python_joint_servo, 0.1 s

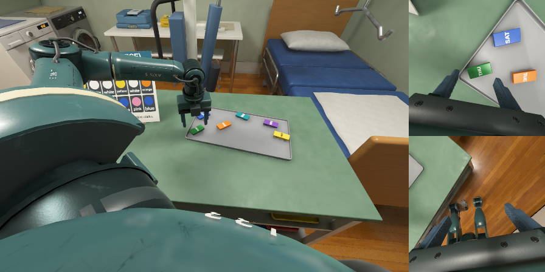R joints 134 45 -104 108 -56 97 -118, 375 -180 346, 0 0 -100, 0 -100 0, 110. L joints 85 80 -99 108 -101 77 84, 401 421 62, 6 7 -100, 81 -59 0, 71. Torso joints 371. Base. Head 45 47. Camera 86 56 498, 48 48 -73, 71 -71 0
right.servo_j([2.339, 0.782, -1.819, 1.893, -0.969, 1.698, -2.060])
right.gripper.move(0.110)
left.servo_j([1.484, 1.392, -1.722, 1.890, -1.757, 1.336, 1.473])
left.gripper.move(0.071)
torso.move(0.371)
base.move(0.000, 0.000, 0.000)
head.move(0.783, 0.818)

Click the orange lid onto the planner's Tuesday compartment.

right.servo_j([2.337, 0.783, -1.820, 1.895, -0.971, 1.695, -2.060])
left.servo_j([1.503, 1.221, -1.737, 1.810, -1.790, 1.366, 1.719])
torso.move(0.372)
